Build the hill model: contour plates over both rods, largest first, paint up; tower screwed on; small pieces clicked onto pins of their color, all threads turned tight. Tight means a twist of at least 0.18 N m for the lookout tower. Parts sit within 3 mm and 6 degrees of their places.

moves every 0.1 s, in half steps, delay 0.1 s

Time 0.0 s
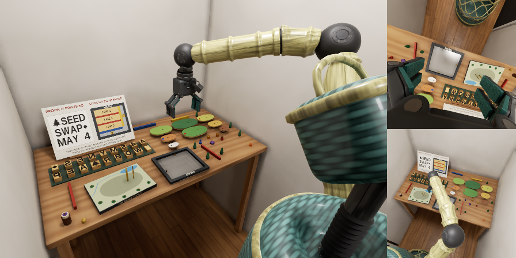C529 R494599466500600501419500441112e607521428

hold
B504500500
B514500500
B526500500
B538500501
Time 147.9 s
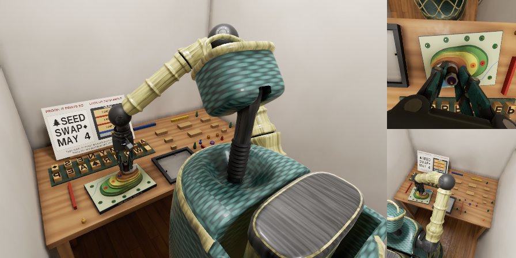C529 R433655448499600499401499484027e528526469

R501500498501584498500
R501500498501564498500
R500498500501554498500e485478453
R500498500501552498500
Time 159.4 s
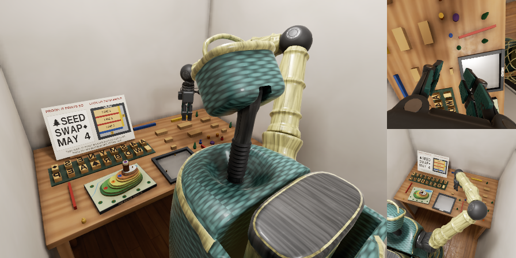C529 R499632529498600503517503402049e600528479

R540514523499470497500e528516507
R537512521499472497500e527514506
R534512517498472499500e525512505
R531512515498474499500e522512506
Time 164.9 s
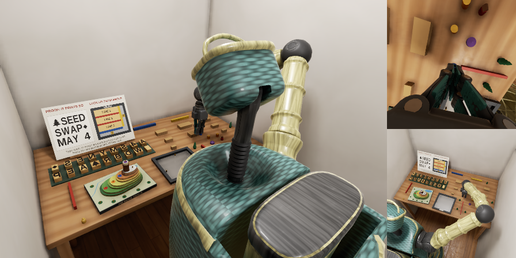C529 R514657534500600500559500419003e606538488

R436458406
R431466399498498499500
R432470397
R432474397497498501500e453466473
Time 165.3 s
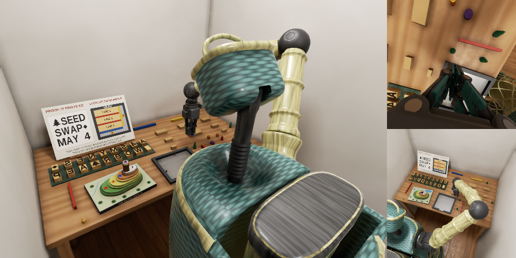C529 R499650513501600501560500420003e595528480

R431474399e452470475
R432476397499498502500e445468471
R430478396499498502500e442468469
R430480396499498502500
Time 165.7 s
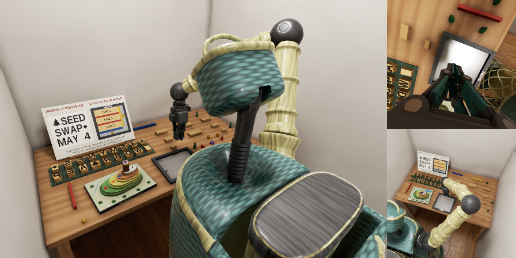C529 R484644490501600501561500421003e583520473

R430480396497498501500
R430480396497498501500
R430482396497498501500
R429482398499498502500e432482466
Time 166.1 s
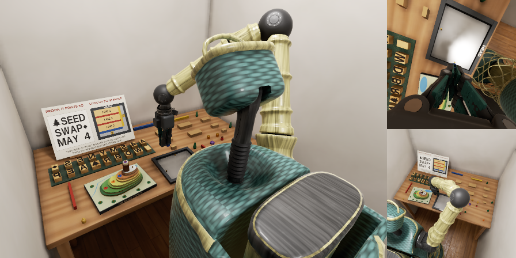C529 R470640468501600501562500422003e568513464

R427484397499498502500
R427486397497498501500
R426486396497498501500
R422486403499498502500
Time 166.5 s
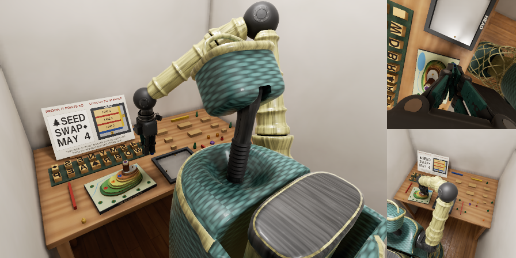C529 R454637445501600501564500423003e551510454

R409486426499498502500
R395492454
R387506496497498501500
R392526524
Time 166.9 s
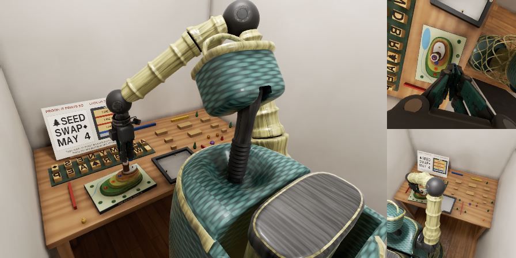C529 R433636435501600501565499424003e532512449

R428562526
R467590514e435540518
R491586504
R498566503
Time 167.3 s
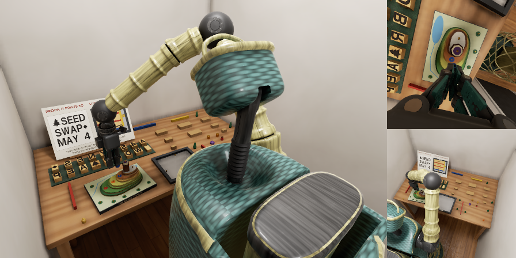C529 R423652439501600500565499424003e517521452

R500540500
R500522500
hold
R502504501
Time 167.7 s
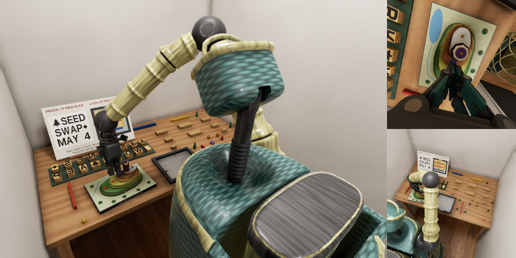C529 R423658439501600500565500424003e514522453

R500502500
hold
hold
hold
hold
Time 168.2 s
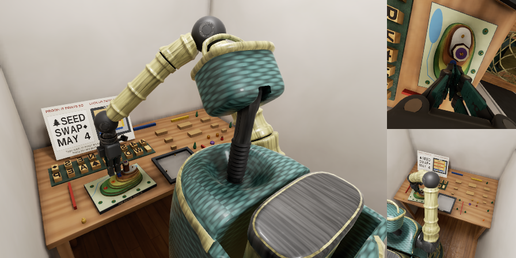C529 R423658439500600500565500424003e514522453

R501500503
R503502506
R502504504
R502504501
R500504500
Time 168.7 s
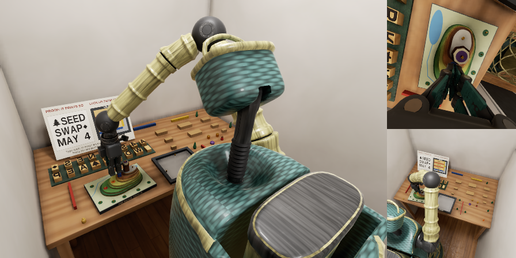C529 R423659440500600500565500424003e514523453

R500506500
R500508500
R499508497
R499506497
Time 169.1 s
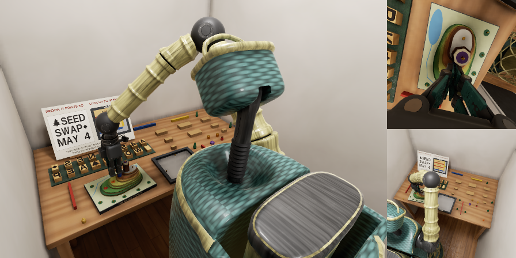C529 R423660440501600500565500424003e513523453

hold
hold
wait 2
R500506500
R500512500
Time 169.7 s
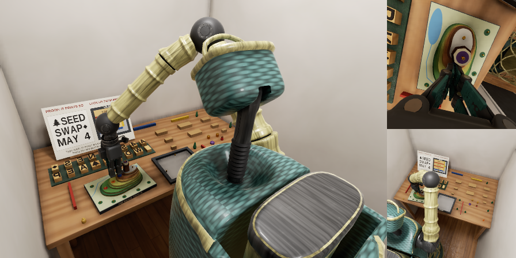C529 R423661440501600500565500424003e512523453

R500514500
R499516497
hold
hold
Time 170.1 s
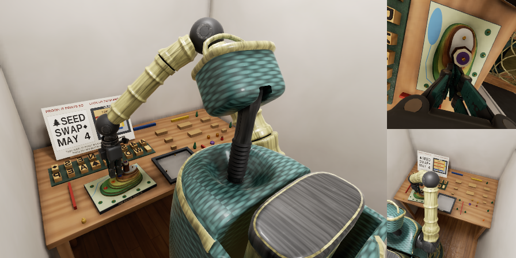C529 R423662440501600501565500424003e512524452

hold
R501506498
R501498498
R499496497
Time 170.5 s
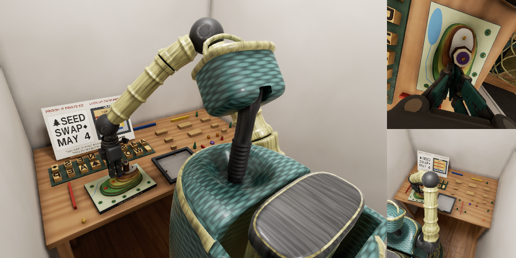C529 R423662440500600500565500424003e512524453

hold
hold
R499498497500500500514
R499494497
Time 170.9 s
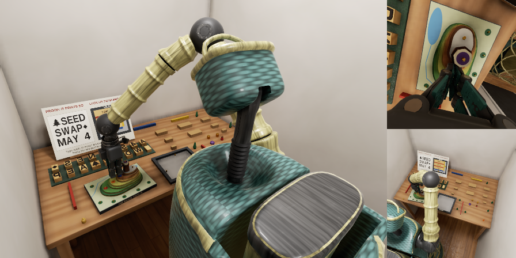C529 R423662440500600500565500424003e512523453

R499470497
R502444501500500500530
R510420506
R522412515
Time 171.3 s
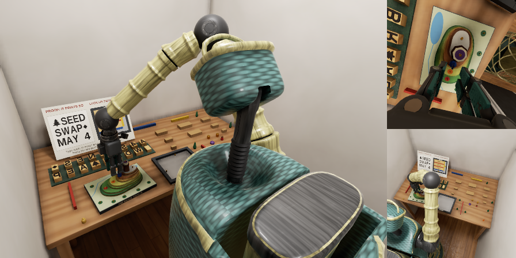C529 R424651440500600500565500424048e519519452

R552434530
R580464545
R591482551e593486534
R584488547
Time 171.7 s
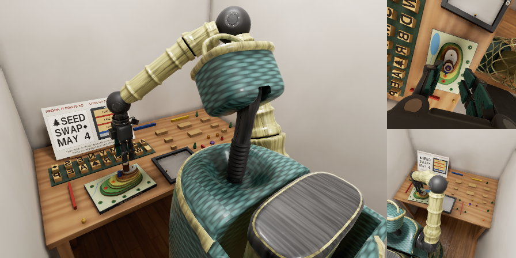C529 R437641447500600500565500424048e533515455

R566492537
R548494525
R525498512
hold
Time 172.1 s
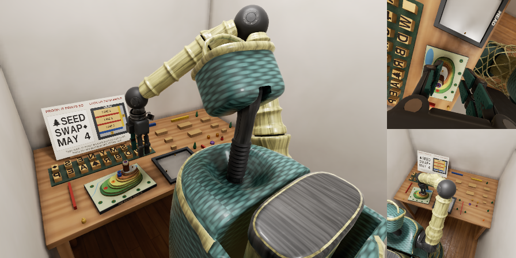C529 R450639454500600500565500424048e549513460

hold
hold
hold
R501500503
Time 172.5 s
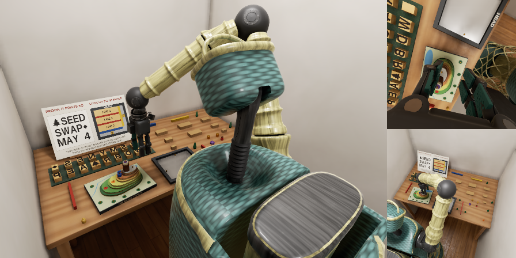C529 R450639454500600500565500424048e549513460

R505504507498506499500
R510508515498516499500
R515512522497526498500
R519514527497534496500
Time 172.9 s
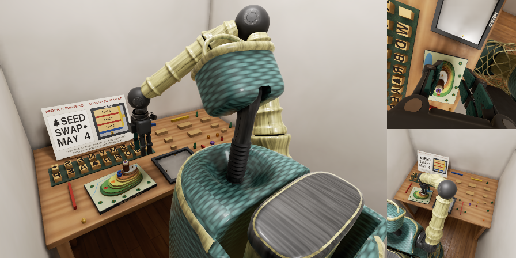C529 R452641457501600498556498417048e550513460

R526518535496542495500e500492488
R531520543496550495500e501492487
R539520549496556495500e503492486
R544522557496564495500
